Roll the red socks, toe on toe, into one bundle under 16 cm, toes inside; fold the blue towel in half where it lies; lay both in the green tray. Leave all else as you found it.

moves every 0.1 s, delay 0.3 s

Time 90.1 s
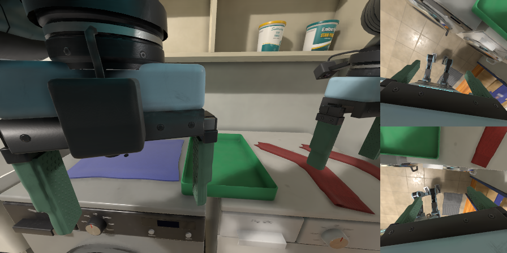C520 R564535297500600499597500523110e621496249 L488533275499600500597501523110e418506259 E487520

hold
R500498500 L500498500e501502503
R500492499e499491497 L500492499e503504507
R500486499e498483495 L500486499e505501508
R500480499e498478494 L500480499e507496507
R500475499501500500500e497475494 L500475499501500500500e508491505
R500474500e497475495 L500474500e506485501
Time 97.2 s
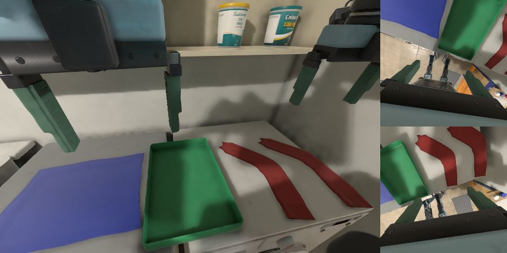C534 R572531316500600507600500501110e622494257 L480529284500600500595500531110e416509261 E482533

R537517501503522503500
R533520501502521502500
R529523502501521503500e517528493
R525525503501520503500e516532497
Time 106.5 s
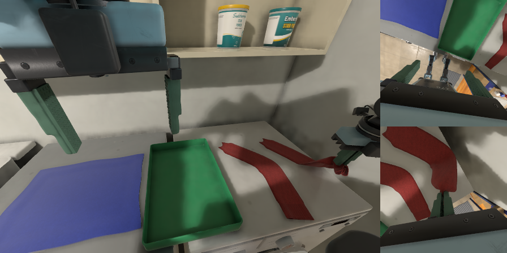C534 R616585323507599512598496481004e646535246 L480530284499600500595501531110e415510261 E482533

R459504489500509503500
R467514486497508503500
R477525482493506504500
R485533480491504504500
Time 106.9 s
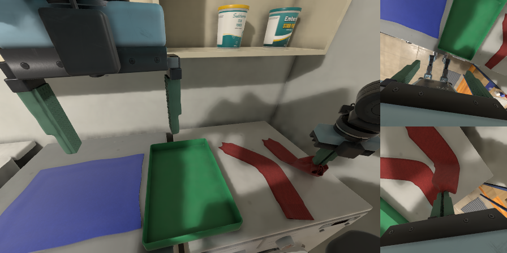C534 R595582320505599516595500468004e645539254 L480530284499600500595501531110e416510261 E482533

R489536479491503503500
R491534480493503502500
R491532481496502502500
R492529483498501501500
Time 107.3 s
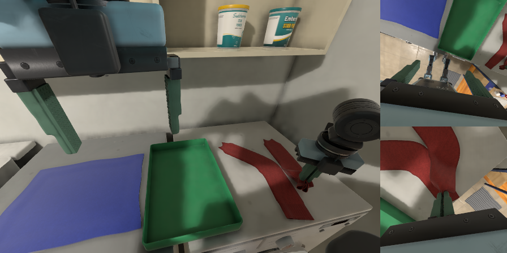C534 R586594312502600505592501461004e644542258 L480530284499600500595501531110e415510261 E482533

R494525486498500501500
R495521489498500501500
R497515493498500501500
R498510496498500500536
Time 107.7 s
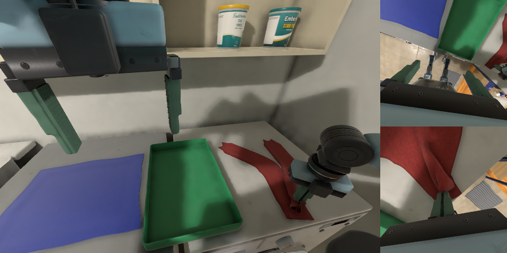C534 R583606305500600500591500458004e644541258 L480530284499600500595500531110e415510261 E482533

hold
R500500500
hold
hold
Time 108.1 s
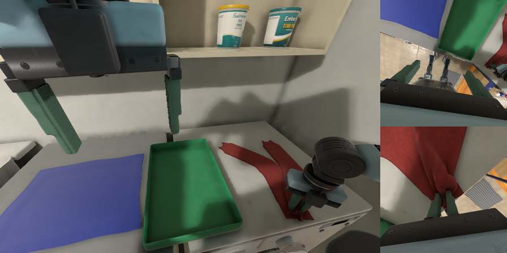C534 R581613301499600497591500459014e644542259 L480530284499600500595500531110e415510261 E482533

hold
R500495500
R500489500
R501482502500499500500e501500497
R502477508500498500500e501502499
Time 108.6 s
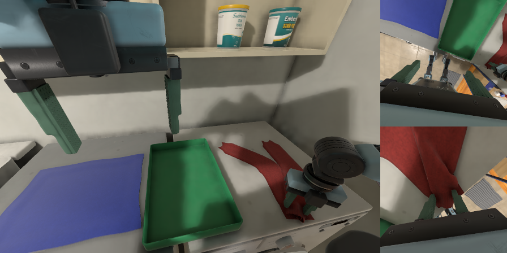C534 R581613301499600497591499458040e644542259 L480530284499600500595500531110e415510261 E482533

R506478521501496500500e499507506
R509481535501493500500
R513485549502489499500
R515489557502487499500
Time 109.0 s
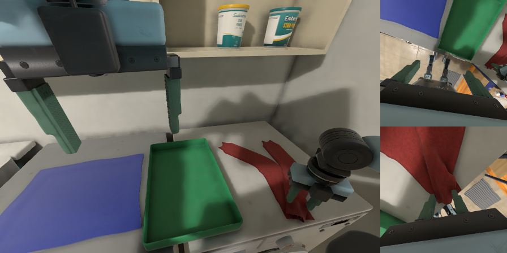C534 R582605303499600497592500460040e644542258 L480529284499600500595500531110e416510261 E482533

R516491560502487499500
R516494560502487499500
R515498558502488499500
R515503556501488499500
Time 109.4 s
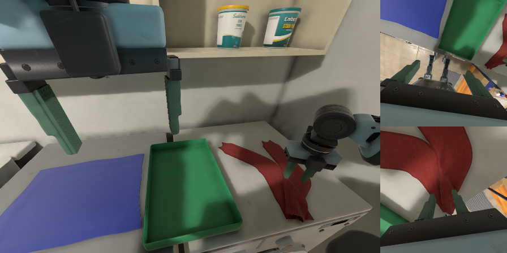C534 R586600319500600499596500471040e641549267 L480530284499600500595501531110e415510261 E482533

R515507555501488500500
R514509553501489500500
R514509550501489499500
R513508547501490499500
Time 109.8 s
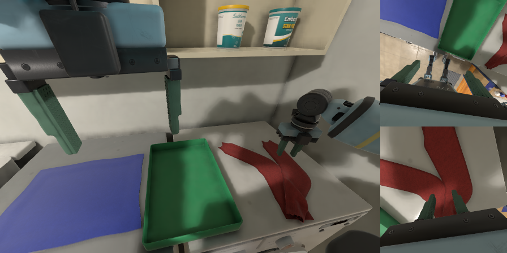C534 R593598347500600500600500492040e632557281 L480530284499600500595501531110e415510261 E482533

R510506536501493499500
R506504524501495499500
R504502512
hold
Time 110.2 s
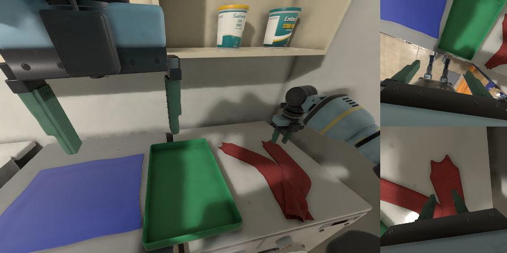C534 R599601368499600499600501508040e619562295 L480530284499600500595501531110e415510261 E482533

R501500501
R500500500500500499500
hold
hold
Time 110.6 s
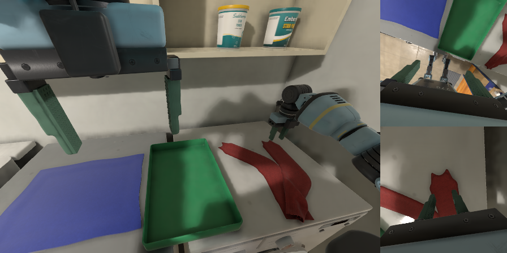C534 R601602374499600500599501512040e614561300 L480530284499600500595501531110e415510261 E482533

R500502501
R499513503500501500500
R498524505500502500500
R498526505
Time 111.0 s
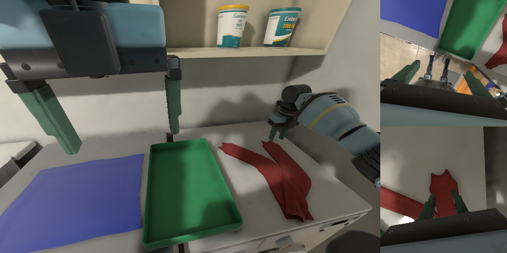C534 R601602374500600500599500512040e614561300 L480530284499600500595500531110e415510261 E482533

R499522504501501500500
R499516503501501500500
R500510501
R500506500
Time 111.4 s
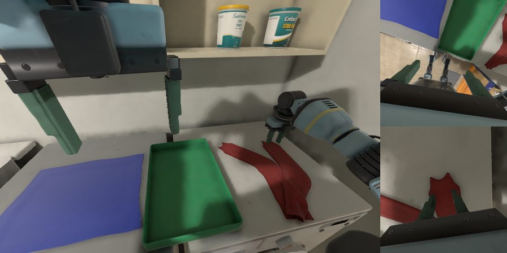C534 R600609376500600500599500511040e612564300 L480530284499600500595500531110e415510261 E482533

R500505500
R500505500
hold
hold
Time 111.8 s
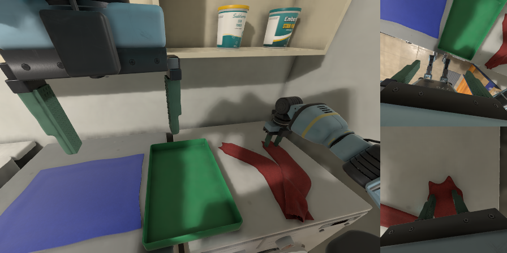C534 R600615377500600501600500510040e611566300 L480530284499600500595500531110e415510262 E482533

R500504500
hold
R500504500500500500490
R499504500500500500490
R499504500499500500490
hold
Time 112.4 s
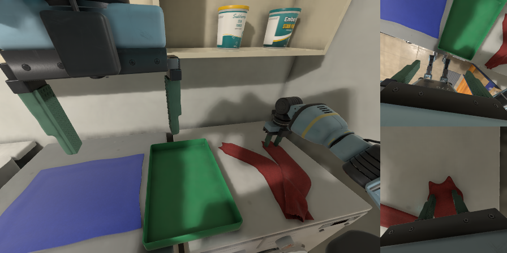C534 R600615377500600501600500510040e611566301 L480530284499600500595500531110e415510262 E482533

R499504500500500500492
R498504500
R498504500500500500494
hold
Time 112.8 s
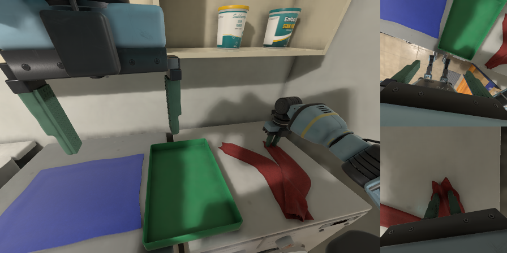C534 R600615377500600500600500510022e611566301 L480530284499600500595500531110e415510262 E482533

R498505500499500500495
R497504499
hold
hold
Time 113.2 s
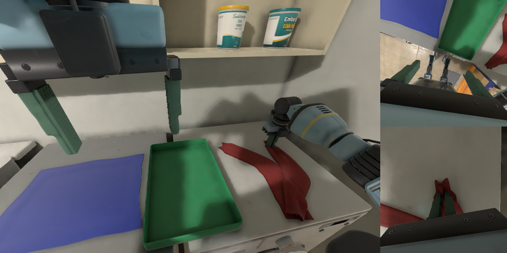C534 R599615377500600501600500510008e611566301 L480530284499600500595500531110e415510262 E482533

hold
R499499498500499500500
R499491496
R500479492500498501500
R499468488501496500500
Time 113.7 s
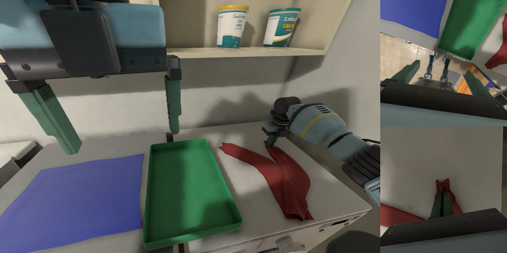C534 R599615377500600500600500509004e611566301 L480530284499600500595500531110e415510262 E482533

R495463484502493499500
R489460481504490499500
R483461478506487498500
R477464477507484498500
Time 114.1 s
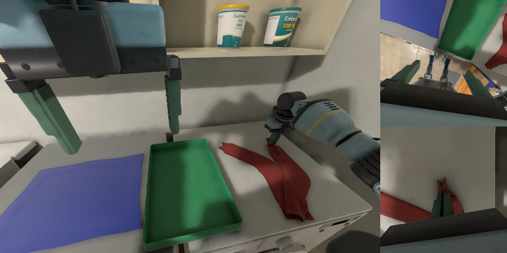C534 R598609374500600501599500512004e615564298 L480530284499600500595500531110e415510261 E482533

R468470481506481498500
R460477487504478498500
R452485492503476497500
R449491496502476498500e483495516
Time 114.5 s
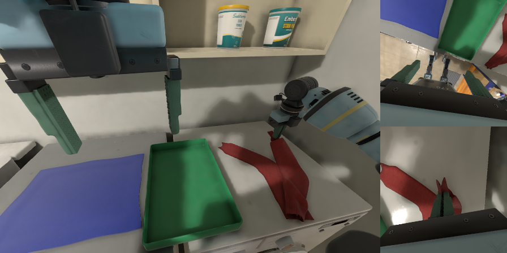C534 R591591365502599510595495531004e622560293 L480530284499600500595500531110e415510262 E482533

R453500499500478498500e482494516
R459508503497481499500e478499517
R468521508493485499500e475506517
R474532513491489499500e473509516
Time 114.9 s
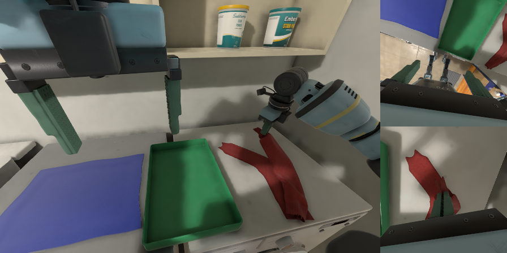C534 R572583360501599516579489560004e618559297 L480530284499600500595501531110e415510261 E482533

R479536514492492500500
R481535514493495500500
R483533512496497500500
R484531512
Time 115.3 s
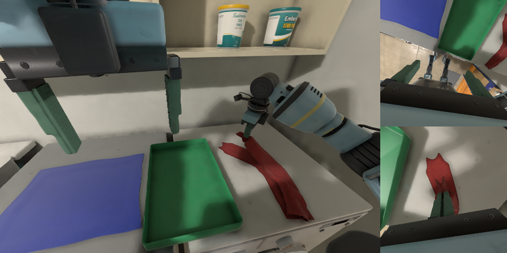C534 R558591363500600507563495578004e607560304 L480530284499600500595501531110e416510261 E482533

R487526510500499500500
R490523508
R493516505
R496510502500500500537
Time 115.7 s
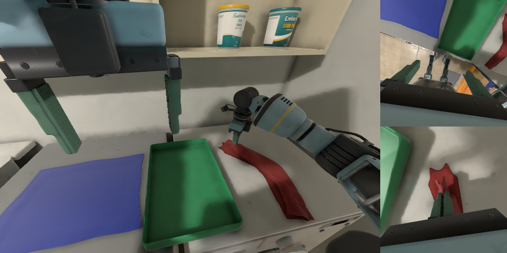C534 R550605369499600500559500581004e597565309 L480530284499600500595501531110e416510261 E482533

hold
R500500501
hold
hold
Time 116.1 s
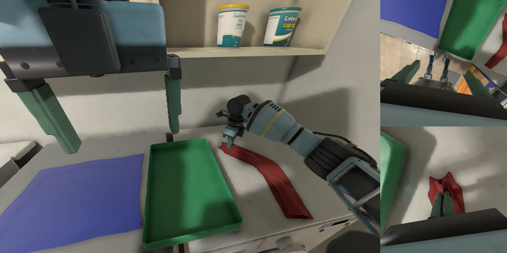C534 R547613371499600500558501581010e593568310 L480530284499600500595501531110e416510261 E482533

hold
R500495500
R500490499500501500500
R500483499500502500500
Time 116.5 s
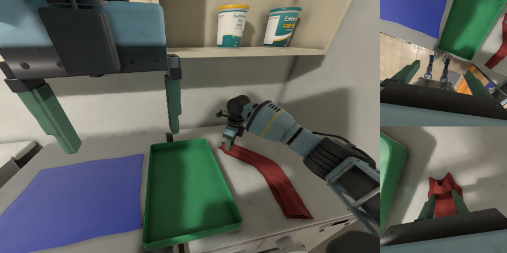C534 R547613371499600500558501581041e593568310 L480530284499600500595500531110e415510261 E482533

R500479500500505500505
R501480500500513500500
R502486498500523500503
R503493498500532500500
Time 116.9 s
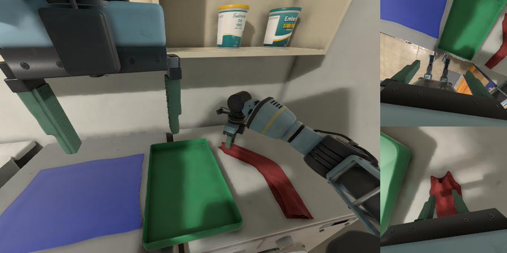C534 R547609371499600500559500581041e593566310 L480530284499600500595500531110e415510261 E482533

R504498498499539500504e503499499
R503500498499542500500
R503500498500543500504
R503500497500543500500
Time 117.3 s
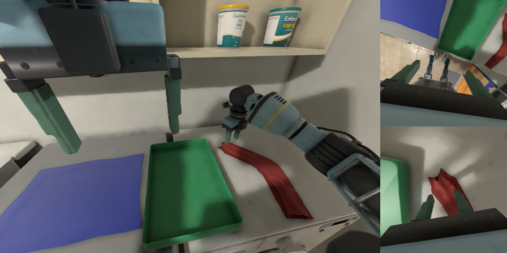C534 R548602371500600500585500552053e593565310 L480530284499600500595500531110e415510261 E482533

R504500497500542500500
R503500498500541500500
R503501498500537500500e504499499
R502501498500528500500e506494499
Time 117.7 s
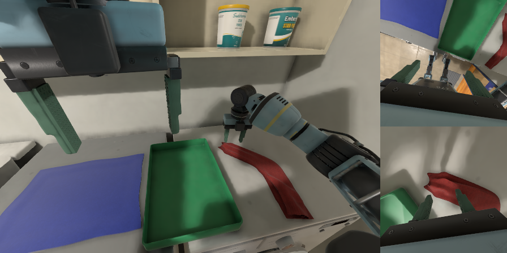C534 R549602369500600500600500491057e594566310 L480530284499600500595500531110e415510261 E482533

R502500499500519500500
R501499499500510501500
hold
hold
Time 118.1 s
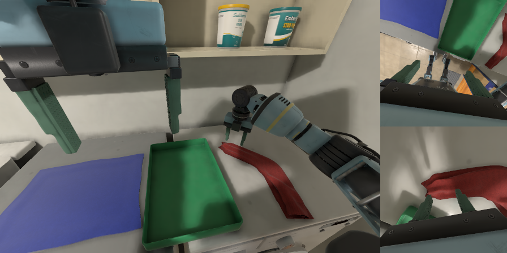C534 R550602369501600500584499446057e596566309 L480529284499600500595500531110e416510261 E482533

hold
R499507502
R498518503
R497525504
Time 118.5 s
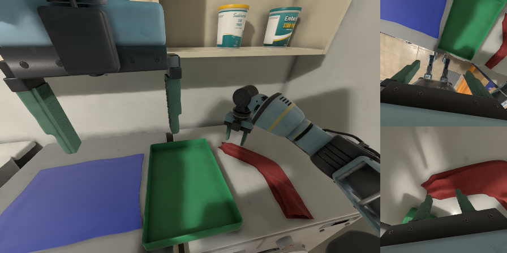C534 R550602368500600500581500441057e596566309 L480530284499600500595500531110e416510261 E482533

R497524503
R498518502
R499513501
R499508501
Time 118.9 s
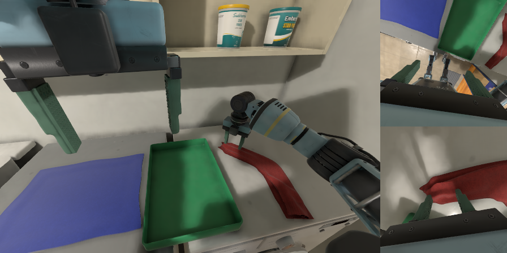C534 R550609369500600500581500441057e595568309 L480530284499600500595500531110e416510261 E482533

R500506501
R500505500
hold
hold
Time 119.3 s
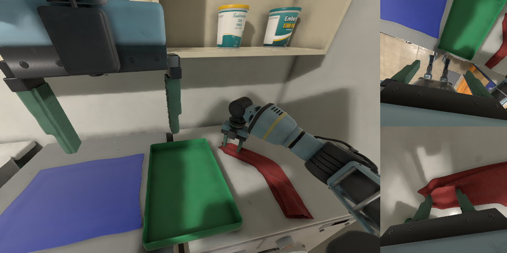C534 R549614370500600500581500441057e594571309 L480529284499600500595500531110e416510262 E482533

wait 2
R500504500
R500504500500500500490
R501504500500500500490
R501504500499500500490
R501504499499500500490
R501504499500500500490
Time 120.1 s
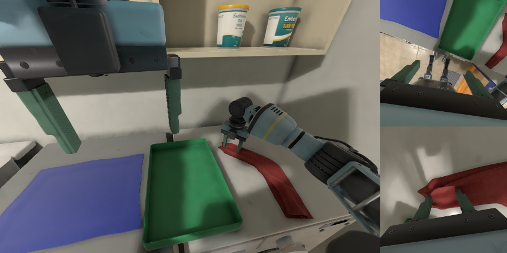C534 R549614370500600500581500441056e594571309 L480530284499600500595500531110e416510262 E482533

hold
R501504500500500500490
R501504499499500500490
hold
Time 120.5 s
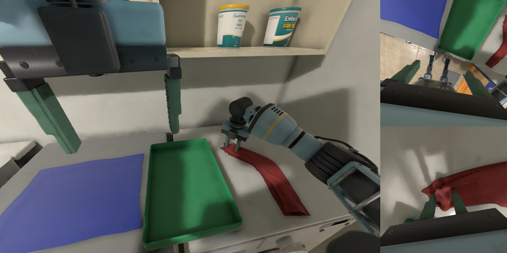C534 R549614370500600500581500441037e594571308 L480530284499600500595500531110e416510262 E482533

hold
R501504499500500499490
R501504499500500499490
R502505499500500500491
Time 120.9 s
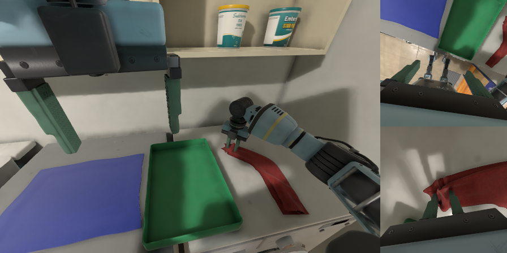C534 R550614370500600500581500441027e595571308 L480530284499600500595500531110e416510262 E482533

hold
R502504499499500500493
R502505499499500500495
R502505499
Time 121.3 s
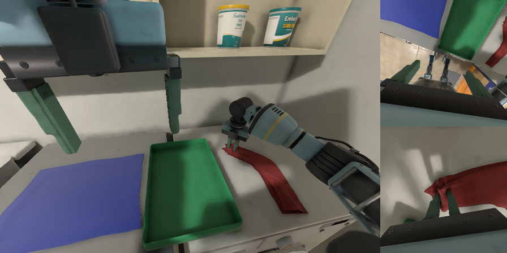C534 R550614370500600500581500441018e595571308 L480530284499600500595500531110e416510262 E482533

hold
hold
R503499498499501498500
R505493496498501497500
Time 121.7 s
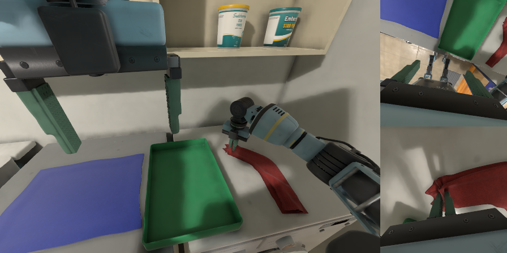C534 R550614370499600500581501441007e595571308 L480530284499600500595500531110e416510262 E482533

R507482494498501497500
R508472492498502498500
R512467489501503500500e517481497
R516468486504503502500e528481491
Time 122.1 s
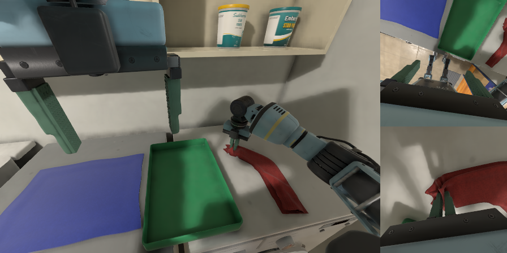C534 R551613369502600499580498441007e595570308 L480530284499600500595500531110e416510261 E482533

R520471483507504504500e537487482
R522476480509504507500
R525486478508505508500
R526497476506505508500
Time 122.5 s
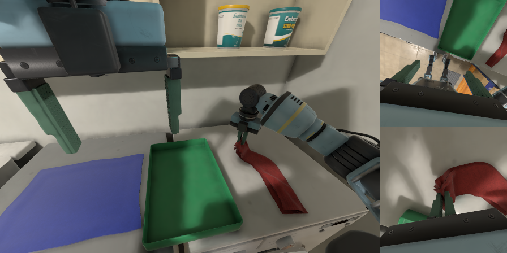C534 R556600364502600501578499438007e603564306 L480530284499600500595500531110e416510261 E482533

R526508477503504508500
R524516479502503507500
R520521483501503506500
R516524486500502504500
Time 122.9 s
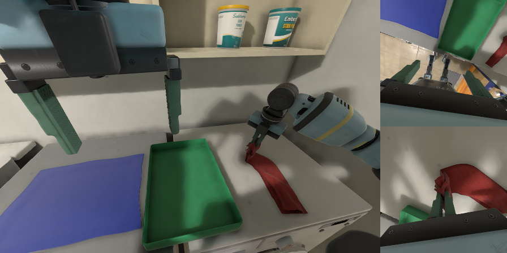C534 R568594354491599514572516433007e621562294 L480530284499600500595500531110e415510261 E482533

R512525489500501503500
R510524491501501503500
R507519494
R505512496501500501538
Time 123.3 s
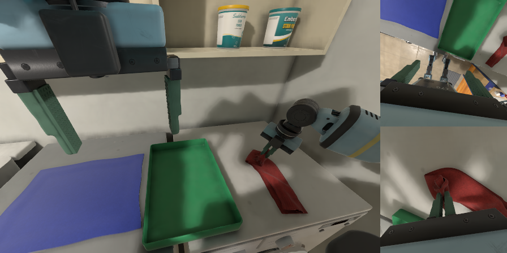C534 R575602348484598515569522431007e633559280 L480530284499600500595500531110e415510262 E482533

R502505499
hold
hold
hold
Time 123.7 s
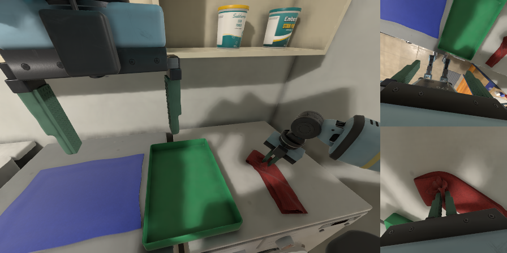C534 R578611344482597517567525430016e636557275 L480530284499600500595500531110e415510261 E482533

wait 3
R500496500
R500491500
R500484500
R500479500499500500500
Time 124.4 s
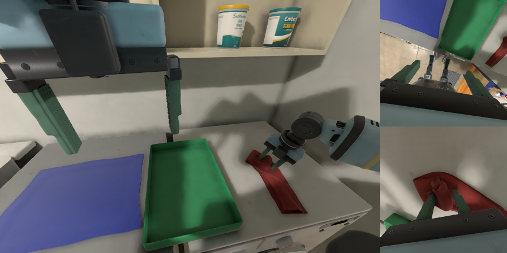C534 R578611345481597517567525430045e637557275 L480530284499600500595500531110e415510261 E482533

R498477502498500499500
R494480505497499496500
R487486512493496492500
R481493519490494488500
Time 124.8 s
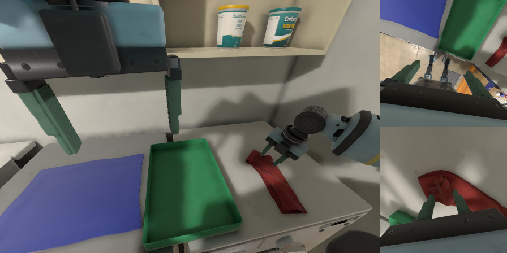C534 R578606345482597517567525430045e636556275 L480530284499600500595500531110e415510261 E482533

R476498523487494485500
R476499523487494485500e447500549
R480499518490494487500e458490535
R488498512494496491500e472487522
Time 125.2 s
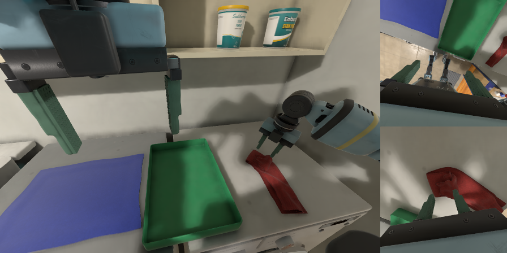C534 R574598350491599507573511432045e626562288 L480530284499600500595501531110e415510262 E482533

R494500505497498495500e486492510
hold
hold
hold
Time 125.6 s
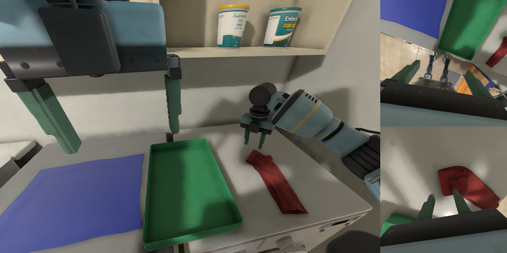C534 R566597357509599492578487438045e609560303 L480530284499600500595500531110e416510261 E482533

R500500501
R500501501500501500491
R501510500
R502520499500502501500
